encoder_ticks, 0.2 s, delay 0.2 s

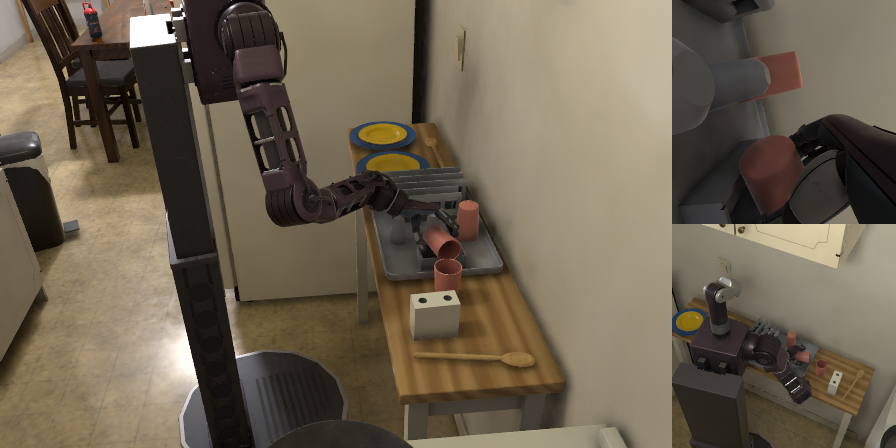R joints 1 30 -41 95 -41 -64 51, 436 -236 68, 25 -57 -78, 96 7 26, 64, tips 13 1 105, 18 77 105, 3 78 105, -10 78 102, -23 78 91. Torso joints 901. Base. Camera -74 -1303 871, 21 82 -54, 96 -27 -4
2064,2387,1580,3133,1578,1320,2633,64,13,1,105,18,77,105,3,78,105,-10,78,102,-23,78,91,901,0,0,2048

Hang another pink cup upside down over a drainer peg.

2068,2374,1575,3118,1554,1304,2631,50,13,7,105,18,68,105,3,69,105,-10,69,102,-23,71,92,901,0,0,2048
